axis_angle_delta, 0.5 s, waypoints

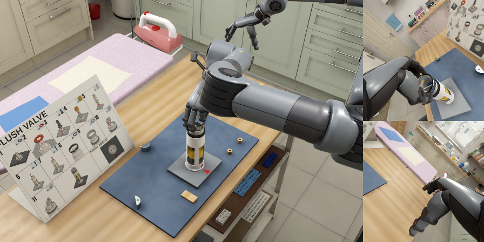R 557 -405 1093, 0 0 -100, 100 0 0, 96, tips 17 -13 122, 29 106 123, 6 107 125, -18 107 121. L 528 63 1082, 0 0 -100, -8 -100 0, 53, tips 17 -12 123, 27 -82 125, 6 -81 124, -14 -42 57. Base. Camera 143 916 1940, 34 -65 -68, -89 -45 0

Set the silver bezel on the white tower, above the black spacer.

right position: 0.0 0.0 0.1
left position: 0.0 0.1 -1.3; rotation: -0.31 0.94 0.12 0.1; gripper: 3.8; thumb: 0.0 -1.1 -0.1; index: 0.0 0.5 -0.1; middle: 0.0 0.4 -0.1; ring: 0.0 0.0 0.1
base: 0.0 0.0 0.0
